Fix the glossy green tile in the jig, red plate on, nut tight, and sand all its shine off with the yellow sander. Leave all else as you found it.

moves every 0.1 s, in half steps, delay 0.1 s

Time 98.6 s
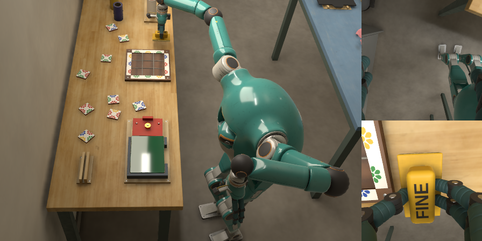C550 R496856707500600500496500600026t500478645i512521646m488521646e560796668 L563817426499600500469500595126t500575645i512426647m488426647e637766418

hold
hold
hold
R497470480500494500500
R495444456500486500500
R491446422500480500500e525502504
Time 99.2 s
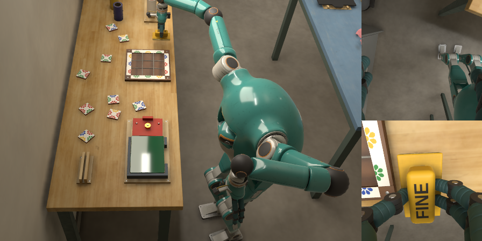C550 R495851704500600500493500600026t500478645i512521646m488521646e561795668 L563817426499600500469500595126t500575645i512426647m488426647e637766418

R486464397500476500500e525508504
R484480383498474500500e517506503
R485490379498474498500e504502501
R485496379498472498500e496500501
R483500377498472500500e486498498
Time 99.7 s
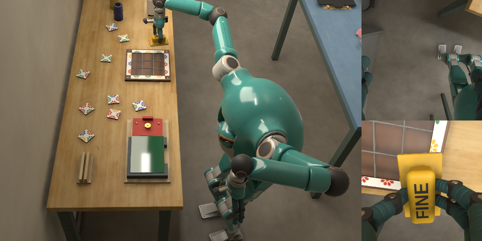C550 R492844675500600501469499595026t500478645i512521646m488521646e565797669 L563817426499600500469500595126t500575645i512426647m488426647e637766418

R483500377498470500500e479494497
R485502379498470498500e469492495
R485500377498468500500e458488491
R483500379498468500500e451484488
R483500379498468500500e444478483
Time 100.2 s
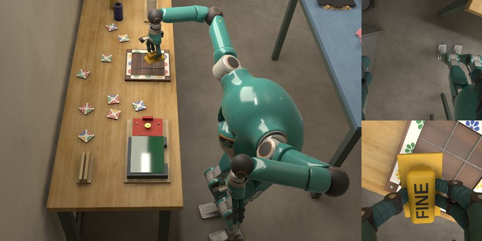C550 R488844645500600501446499584026t500478645i512521646m488521646e558795667 L563817426499600500469500595126t500575645i512426647m488426647e637766418

R485500379498468500500e435476477
R485500379500468498500
R485498379500468500500
R485500377498468500500
R485500379498468500500
